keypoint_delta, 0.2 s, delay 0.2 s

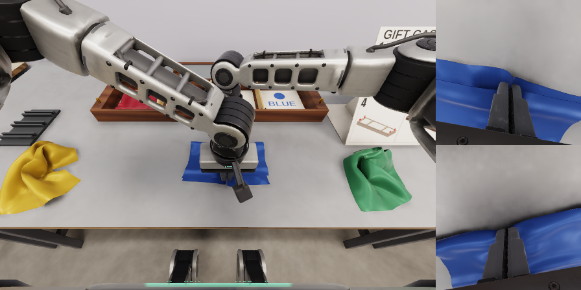R 21 388 311, 0 99 -10, 100 0 0, 2. L 21 389 205, 0 99 10, -100 0 0, 3. Base. Head 0 52. Camera 412, 0 79 61, 100 0 0

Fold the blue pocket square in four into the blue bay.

R500483500505500500496500500 L499483500505500500496500500 B500500500
